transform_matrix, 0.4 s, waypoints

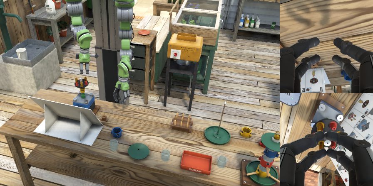R 503 48 327, 6 -10 -99, 87 50 0, 1, tips 19 -10 143, 18 6 143, -18 7 143, -18 -7 143. L 440 277 101, 22 -6 -97, 25 97 0, 24, tips 18 20 147, 18 -20 146, -18 -20 146, -18 20 147. Base. Camera 1894 823 1270, -78 -22 -58, -28 96 1
right matrix: -0.496 0.866 0.061 0.503 0.860 0.500 -0.100 0.048 -0.117 0.003 -0.993 0.327; gripper: 0.001; thumb: 0.019 -0.010 0.143; index: 0.018 0.006 0.143; middle: -0.018 0.007 0.143; ring: -0.018 -0.007 0.143
left matrix: -0.942 0.255 0.217 0.440 0.248 0.967 -0.058 0.277 -0.225 0.000 -0.974 0.101; gripper: 0.024; thumb: 0.018 0.020 0.147; index: 0.018 -0.020 0.146; middle: -0.018 -0.020 0.146; ring: -0.018 0.020 0.147
base: 0.000 0.000 0.000

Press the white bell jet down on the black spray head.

right matrix: -0.491 0.866 0.096 0.473 0.849 0.500 -0.170 0.102 -0.195 -0.002 -0.981 0.306; gripper: 0.081; thumb: 0.019 -0.048 0.146; index: 0.018 0.049 0.147; middle: -0.018 0.049 0.146; ring: -0.018 -0.048 0.146
left matrix: -0.941 0.262 0.215 0.440 0.255 0.965 -0.060 0.278 -0.223 -0.002 -0.975 0.100; middle: -0.018 -0.019 0.146; ring: -0.018 0.019 0.147
base: 0.000 0.001 0.000
